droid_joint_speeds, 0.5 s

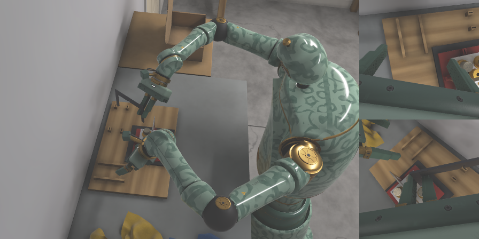R joints 105 22 -89 87 -103 55 -10, 607 43 176, 34 63 -70, 87 -49 -1, 11. L joints 110 49 -101 104 -127 67 25, 617 209 120, 54 -18 -82, -31 -95 0, 110. Torso joints 265. Camera 392 960 1234, 6 -65 -75, -99 -15 6

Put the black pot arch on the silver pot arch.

[-0.12, 0.11, 0.13, 0.25, 0.40, 0.14, -0.79, 1.00, 0.00, 0.00, 0.00, 0.00, 0.00, 0.00, 0.00, 0.00, 0.000]
